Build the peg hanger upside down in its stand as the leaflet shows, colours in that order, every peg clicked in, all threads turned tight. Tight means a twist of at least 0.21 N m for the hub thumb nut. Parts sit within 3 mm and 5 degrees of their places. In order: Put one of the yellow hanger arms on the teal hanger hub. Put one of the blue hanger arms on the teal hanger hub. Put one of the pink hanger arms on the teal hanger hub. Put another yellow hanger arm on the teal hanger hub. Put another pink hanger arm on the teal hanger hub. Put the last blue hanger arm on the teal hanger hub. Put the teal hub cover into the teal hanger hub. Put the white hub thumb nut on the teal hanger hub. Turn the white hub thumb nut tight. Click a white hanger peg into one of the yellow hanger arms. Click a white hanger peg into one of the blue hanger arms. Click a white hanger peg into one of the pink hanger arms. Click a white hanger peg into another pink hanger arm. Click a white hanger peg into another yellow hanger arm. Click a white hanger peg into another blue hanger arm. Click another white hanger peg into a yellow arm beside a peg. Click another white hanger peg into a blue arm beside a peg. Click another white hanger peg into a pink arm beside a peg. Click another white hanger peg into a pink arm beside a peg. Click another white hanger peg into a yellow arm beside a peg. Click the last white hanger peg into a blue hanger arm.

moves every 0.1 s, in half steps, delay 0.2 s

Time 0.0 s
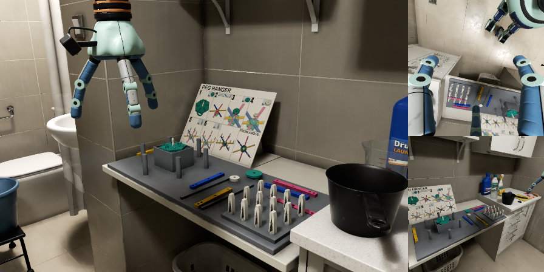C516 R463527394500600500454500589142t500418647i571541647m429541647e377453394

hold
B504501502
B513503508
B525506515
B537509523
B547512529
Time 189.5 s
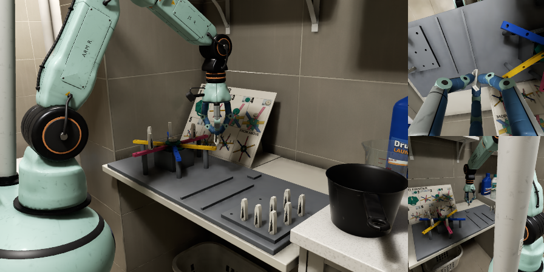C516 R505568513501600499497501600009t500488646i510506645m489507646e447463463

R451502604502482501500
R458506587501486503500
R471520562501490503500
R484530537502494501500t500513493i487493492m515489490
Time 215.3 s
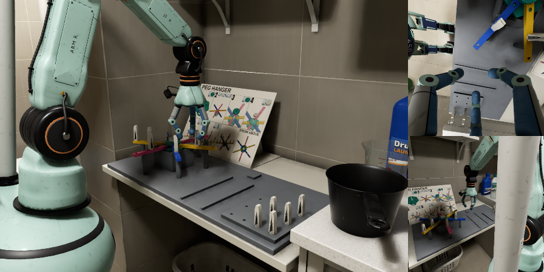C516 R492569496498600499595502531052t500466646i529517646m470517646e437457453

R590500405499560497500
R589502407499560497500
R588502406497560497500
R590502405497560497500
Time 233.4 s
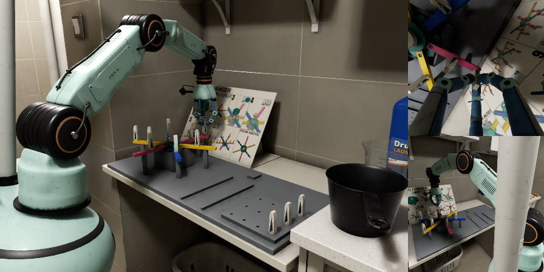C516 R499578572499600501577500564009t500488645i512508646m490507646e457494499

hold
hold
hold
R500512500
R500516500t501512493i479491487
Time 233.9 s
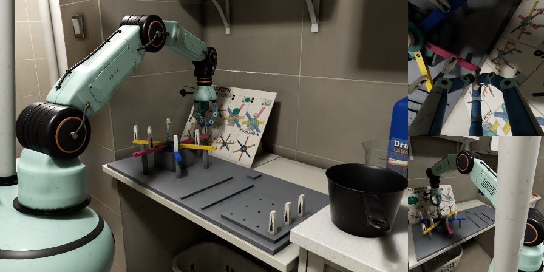C516 R499579572499600501577500564009t500488645i512508646m490507646e457495499

R498518499
R498518499
hold
hold
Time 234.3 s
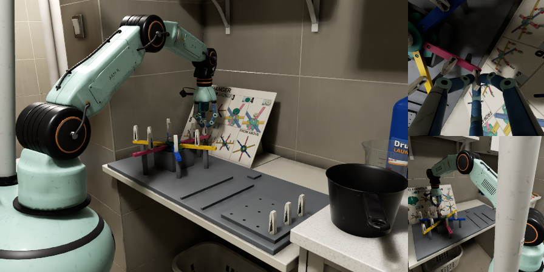C516 R499580572499600501577500564009t500489645i512508646m490507646e457495500

R500506500
R500502500
hold
R500502500
hold
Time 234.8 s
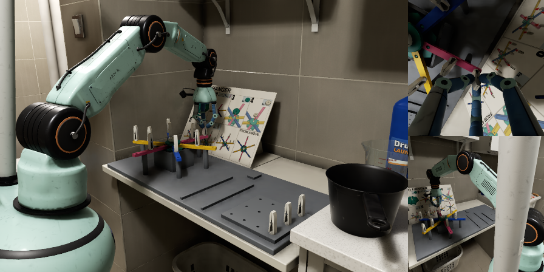C516 R499580572499600501577500564009t500488645i512508646m490507646e457495500

hold
Rt500506497i489495494m511496494
R500500500t500501500i499500500m501500500
Rt500498500i502501500m498501500
R500500500t500496500i503502500m497502500
R500492500t500489500i509505500m490506500
R500482500t500479501i518510500m480511500
R501470498t500483501i515507500m484508500
R503462492i509504500m490505500
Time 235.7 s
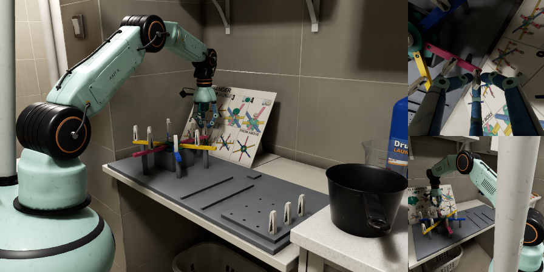C516 R499579572499600501577500564024t500481646i518511646m484511646e456494499

R512460474500496500500
R523464455500494500500t500499500
R535478428500492500500
R545492408500488500500
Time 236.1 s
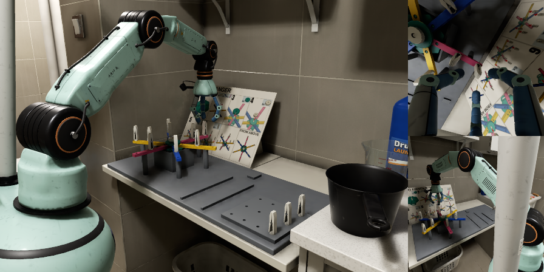C516 R500571568499600501575500566051t500467646i529517646m471517646e456489495

R551500395498486499500
R553500390498486499500
R554500388500486500500
R557498387500486500500
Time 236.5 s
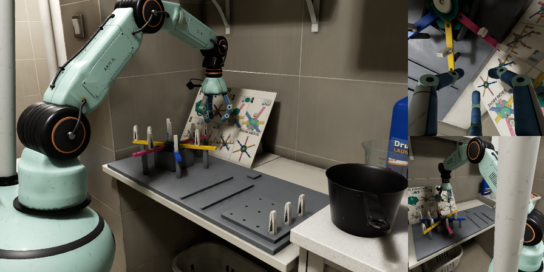C516 R510569548499600501569500572052t500466646i529517646m471517646e458479482

R557498387498486499500
R555500386498486499500
R554502388498486499500
R554500388498486499500
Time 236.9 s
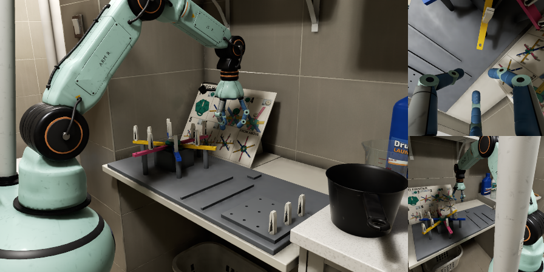C516 R522569523499600501561500579052t500466646i529517646m471517646e461473470

R555500386498486499500
R556500388498486499500
R556500388498488499500
R556500388498488499500
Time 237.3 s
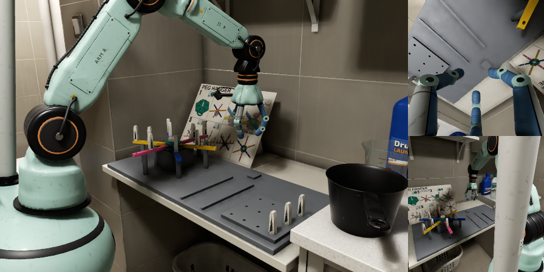C516 R534569498499600501552500585052t500466646i529517646m471517646e464472461

R555500386499486497500
R554502388499486497500
R555512390498486499500
R554526392498486499500
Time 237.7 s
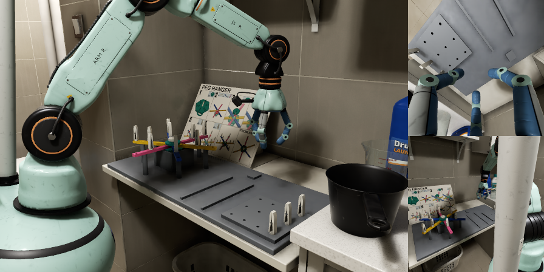C516 R546569473500600501543499590052t500466646i529517646m471517646e470473453

R548552403498488499500
R537572422498490499500
R526574448499494497500
R514564467499496497500
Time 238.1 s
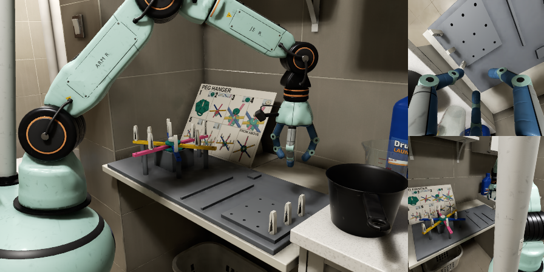C516 R557577451499600501534500594052t500466646i529517646m471517646e480480446

R506544485
R501526496
R499512502
hold
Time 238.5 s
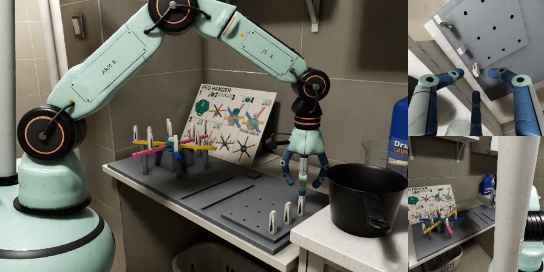C516 R560589445500600500531500595052t500466646i529517646m471517646e484484444

R500500500
hold
hold
R499516502500498500500t500511500i491494500m509494500
R499532502
